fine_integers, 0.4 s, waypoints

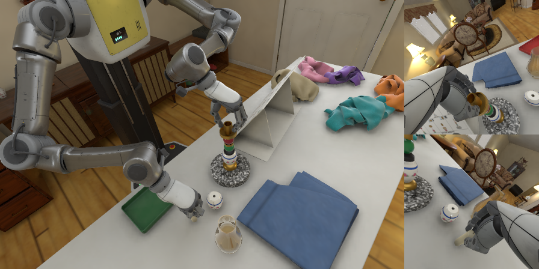R 594 -366 864, 0 0 -100, 99 10 0, 14, tips 16 33 134, 25 62 135, 6 64 135, -11 47 61. L 614 -128 1033, 0 -1 -100, -98 -20 1, 30, tips 15 -28 134, 26 -74 135, 6 -74 135, -11 -44 71. Camera 848 -565 1492, -44 56 -70, 85 51 -12
59445,-36645,86404,21050,23318,-2,1375,1569,3311,13407,2533,6201,13518,643,6411,13513,-1077,4672,6081,61380,-12807,103331,24229,-19815,70,2999,1487,-2805,13398,2553,-7424,13507,646,-7425,13509,-1072,-4364,7082

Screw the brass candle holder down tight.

59454,-36579,86459,21047,23313,-14,0,1268,4112,13217,2505,5810,13428,626,6066,13432,-1076,4680,6083,61446,-12716,103338,21105,-23272,-34,2592,1454,-3160,13357,2552,-7184,13507,695,-7139,13458,-1070,-4373,7091
